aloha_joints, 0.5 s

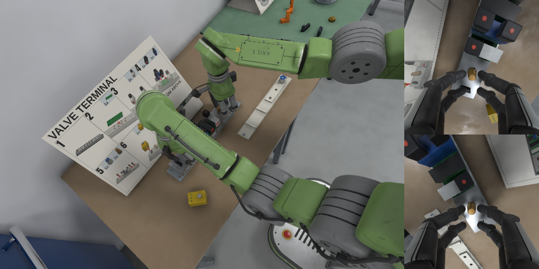R joints -23 7 68 21 140 119 -171, 546 -4 56, 0 0 -100, 89 -45 0, 20, tips 18 -18 146, 18 18 147, -18 18 147, -18 -18 146. L joints 2 18 16 83 111 158 129, 546 213 55, 0 0 -100, -94 -34 0, 20, tips 18 18 146, 18 -18 147, -18 -18 147, -18 18 146. Torso joints 748. Base. Camera 228 330 699, 42 -28 -86, -77 -61 -18
[0.031, 0.314, 0.272, 1.448, 1.937, 2.761, 2.254, 0.16, 0.018, 0.018, 0.146, 0.018, -0.018, 0.147, -0.018, -0.018, 0.147, -0.018, 0.018, 0.146, -0.395, 0.130, 1.184, 0.373, 2.442, 2.070, -2.977, 0.16, 0.018, -0.018, 0.146, 0.018, 0.018, 0.147, -0.018, 0.018, 0.147, -0.018, -0.018, 0.146, 0.748, 0.000, 0.000, 0.000]

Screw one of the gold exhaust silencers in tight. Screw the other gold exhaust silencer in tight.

[0.032, 0.309, 0.276, 1.450, 1.934, 2.765, 2.250, 0.09, 0.018, 0.016, 0.146, 0.018, -0.014, 0.147, -0.018, -0.009, 0.147, -0.018, 0.009, 0.146, -0.395, 0.129, 1.185, 0.373, 2.441, 2.071, -2.977, 0.07, 0.018, -0.013, 0.146, 0.018, 0.014, 0.146, -0.018, 0.009, 0.147, -0.018, -0.009, 0.146, 0.748, 0.000, 0.000, 0.000]
